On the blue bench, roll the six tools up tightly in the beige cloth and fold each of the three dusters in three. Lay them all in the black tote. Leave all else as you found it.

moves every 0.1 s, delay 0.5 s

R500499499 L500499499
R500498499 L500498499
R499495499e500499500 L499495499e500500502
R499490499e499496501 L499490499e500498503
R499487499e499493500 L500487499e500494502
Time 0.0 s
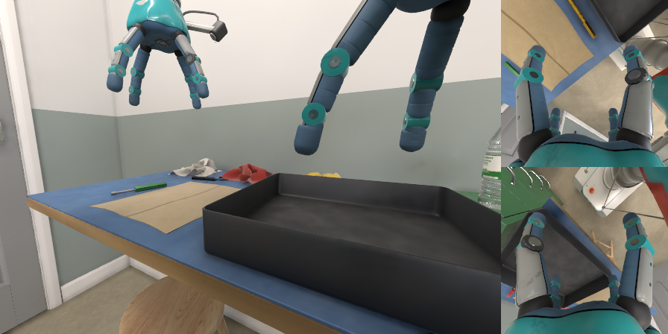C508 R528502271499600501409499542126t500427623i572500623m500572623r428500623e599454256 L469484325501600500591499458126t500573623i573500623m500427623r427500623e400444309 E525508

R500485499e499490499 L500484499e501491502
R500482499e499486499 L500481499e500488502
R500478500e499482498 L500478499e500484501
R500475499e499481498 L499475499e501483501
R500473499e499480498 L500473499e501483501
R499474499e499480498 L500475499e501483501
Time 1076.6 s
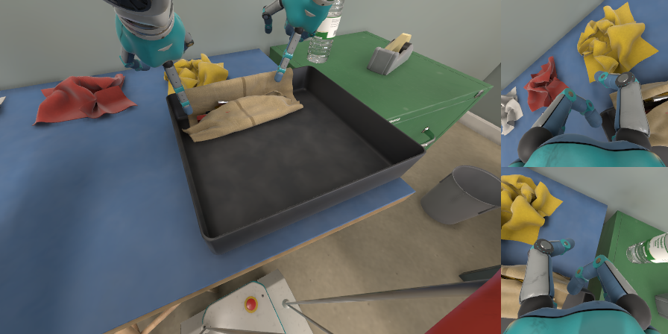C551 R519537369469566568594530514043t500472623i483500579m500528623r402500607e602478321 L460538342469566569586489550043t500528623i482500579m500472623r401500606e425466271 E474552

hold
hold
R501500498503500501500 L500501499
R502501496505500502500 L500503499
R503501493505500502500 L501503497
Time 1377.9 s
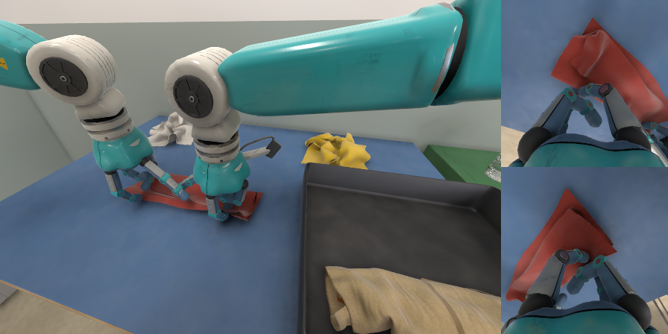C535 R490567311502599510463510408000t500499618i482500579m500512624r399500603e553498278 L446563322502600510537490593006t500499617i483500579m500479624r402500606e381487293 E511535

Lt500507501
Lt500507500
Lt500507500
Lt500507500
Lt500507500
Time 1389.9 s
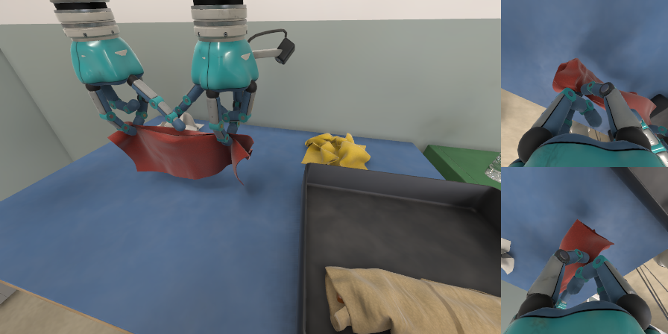C535 R492534320502599510463510408000t500500617i482500579m500512625r398500603e556481283 L448533329502600510537490593000t500502619i483500579m500488625r402500606e381472296 E511535

hold
hold
hold
hold
hold
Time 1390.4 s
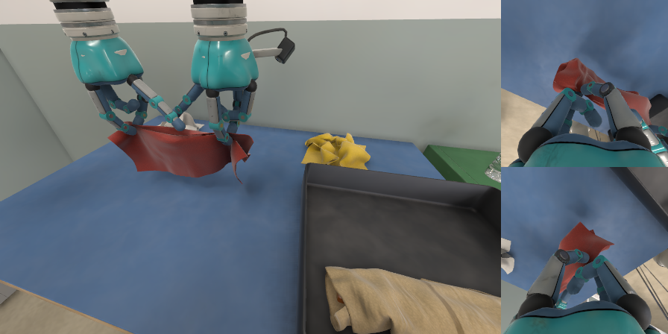C535 R492534320502599510463510408000t500500617i482500579m500512625r398500603e556481283 L448533329502600510537490593000t500502619i483500579m500488625r402500606e381472296 E511535

hold
hold
hold
hold
hold
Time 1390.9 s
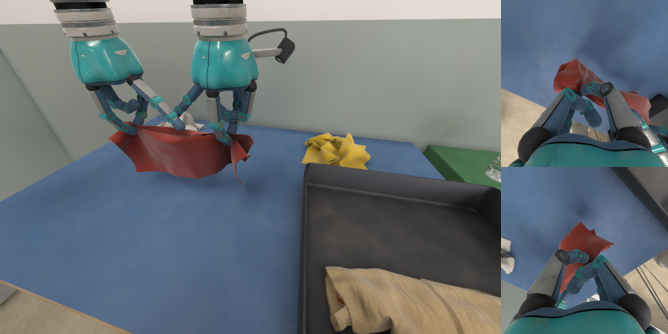C535 R492534320502599510463510408000t500500617i482500579m500512625r398500603e556481283 L448533329502600510537490593000t500502619i483500579m500488625r402500606e381472296 E511535

hold
hold
hold
hold
R505492499501500500500e506493502 L504491499501500500500
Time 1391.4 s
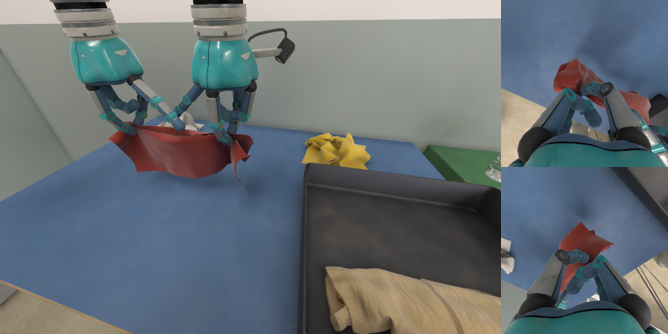C535 R492534320502599510463510408000t500500617i482500579m500512625r398500603e556481283 L448533329502600510537490593000t500502619i483500579m500488625r402500606e381472296 E511535

R511484498502500499500 L510483499502500500500
R518476498502500499500 L517476498502500500500
R523472497502500500500 L522473497503500500500
R529476497503500500500 L528476496503500499500
R534483496504500499500 L533483495503500499500e525493515
R538491495503500499500 L537491495503500500500
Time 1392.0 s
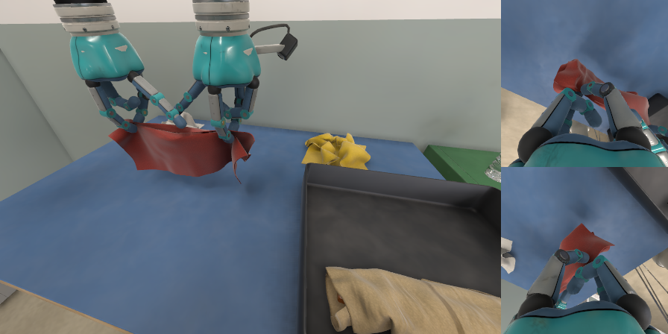C535 R496530320503599512463512408000t500500617i482500579m500512625r398500603e558478283 L452528329502599511537489592000t500502619i483500579m500488625r402500606e383471297 E511535

R539497495502500499500 L538497495503500500500
R539499495502500499500 L538499494503500499500
R538498494502500499500 L537499494
R538498494502500500500 L538499494502500500500
R539499495502500500500 L538499494503500499500
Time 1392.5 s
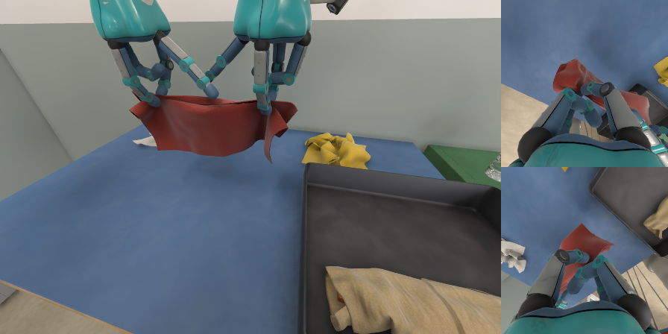C535 R513521318503598517463517409000t500500617i482500579m500512625r398500603e576474283 L469519327503599517536483592000t500502619i483500579m500488625r402500606e395467304 E511535

R539499495502500499500 L538499494503500499500
R538499494502500499500 L538499494
R538499494502500499500 L538499494502500500500
R539499495503500499500e531495480 L538499494503501499500
R538498495 L538499494503501499500
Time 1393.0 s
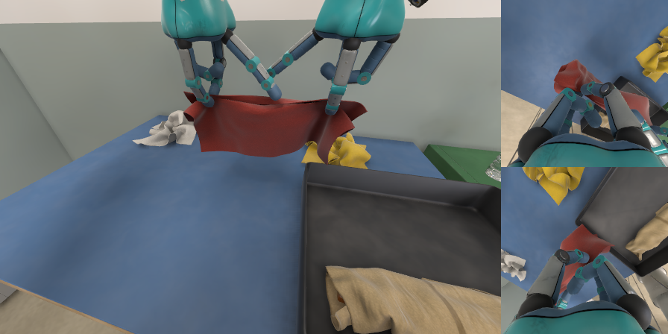C535 R535520316504598521463521409000t500500617i482500579m500512625r398500603e597475277 L491519324504598521536479591000t500502619i483500579m500488625r402500606e414469311 E511535

R538498494502500500500 L538499494503500499500
R538499494502500500500 L538499495
R539499495502500499500 L538499495502500499500
R538501496503500499500 L537501495503500499500
R537504496504500499500 L537504496504500499500
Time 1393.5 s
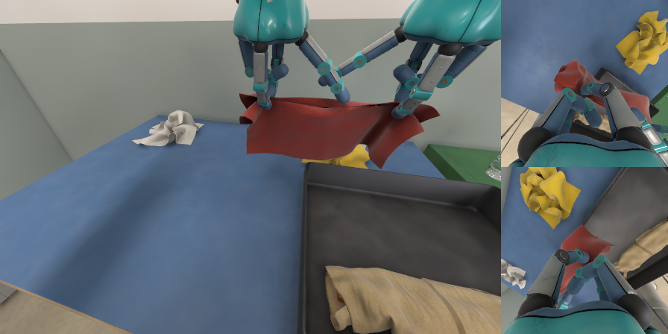C536 R550522314505597525465525410000t500500617i482500579m500512625r398500603e612474268 L506520322504597525535475590000t500502619i483500579m500488625r402500606e432470311 E511535

R536510498504500499500 L536511499504500499500
R532516501504500499500 L532517501504501499500
R522522503 L522522502503501499500
R512525503501500500500 L512525502502500499500
R505522501 L504523502
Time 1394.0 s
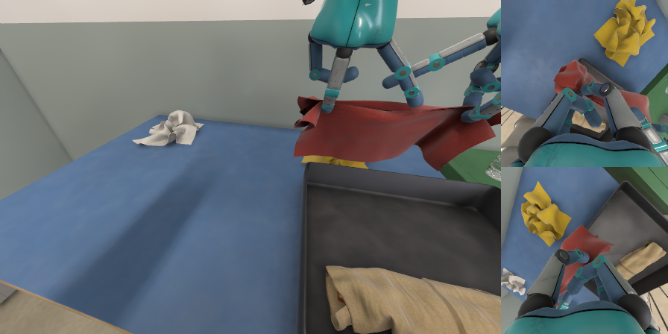C536 R572523312506595530465530411000t500500617i482500579m500512625r398500603e627473253 L527522320505595529534471589000t500502619i483500579m500488625r402500606e453470307 E511535

R501516500 L501516501
R500507500 L500508499
hold
hold
hold
